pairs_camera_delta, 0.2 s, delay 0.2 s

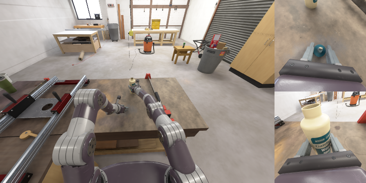R -52 -60 974, -40 -34 85, 91 -27 32, 61. L -111 147 837, 38 12 92, 85 34 -39, 41. Camera 683, 0 -76 -65

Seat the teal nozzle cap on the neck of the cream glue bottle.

R: position x=-1 y=-22 z=-14 rotation rx=+0.0 ry=-0.1 rz=+0.1 grip=-10 | L: position x=+1 y=-18 z=-13 rotation rx=-0.7 ry=+0.0 rz=+0.1 grip=-10
